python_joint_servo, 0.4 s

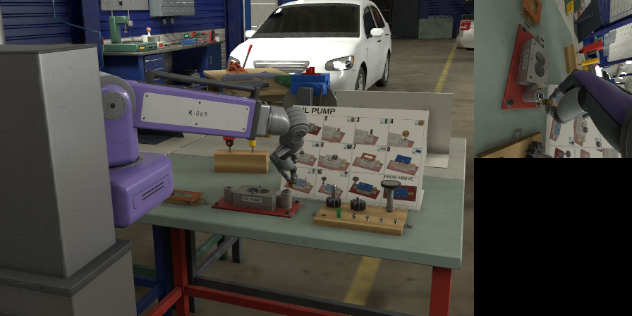R joints 41 77 16 43 -63 -118, 536 -279 100, 33 -28 -90, 61 79 -2, 0, tips 14 39 122, 16 62 122, 7 32 71, -8 29 64, -17 31 57. Torso joints 659. Base. Camera -865 -638 563, 90 34 -27, 34 -94 -3
arm.servo_j([0.721, 1.348, 0.016, 0.752, -1.092, -2.066])
arm.gripper.move(0.000)
arm.move_thumb(0.014, 0.039, 0.122)
arm.move_index(0.016, 0.062, 0.122)
arm.move_middle(0.007, 0.032, 0.071)
arm.move_ring(-0.008, 0.029, 0.064)
arm.move_little(-0.017, 0.031, 0.057)
torso.move(0.659)
base.move(0.000, 0.000, 0.000)

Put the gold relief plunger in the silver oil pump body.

arm.servo_j([0.701, 1.336, 0.022, 0.771, -1.125, -2.122])
arm.gripper.move(0.001)
arm.move_thumb(0.014, 0.043, 0.121)
arm.move_index(0.016, 0.058, 0.121)
arm.move_ring(-0.009, 0.029, 0.063)
arm.move_little(-0.016, 0.031, 0.058)
